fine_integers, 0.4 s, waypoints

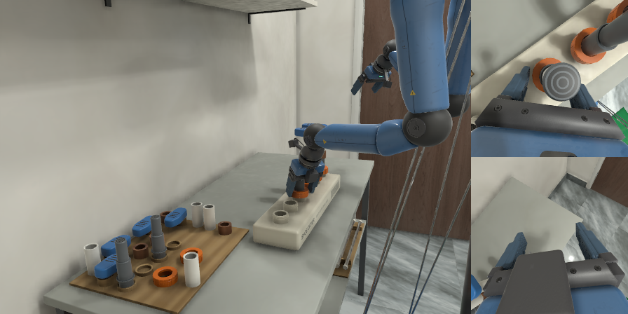R 489 -398 370, 65 -29 -71, -40 -91 0, 94. L 402 150 102, 41 -19 -89, -43 -90 0, 70. Base. Camera -314 1080 542, 71 -65 -27, -68 -73 -5
48867,-39783,37008,27055,-5705,11193,9400,40249,15026,10206,28868,-6504,6923,6962,0,0,0

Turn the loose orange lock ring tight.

48899,-39778,36991,27058,-5704,11187,9400,40194,14915,10235,29091,-5878,6937,5462,-3,9,2
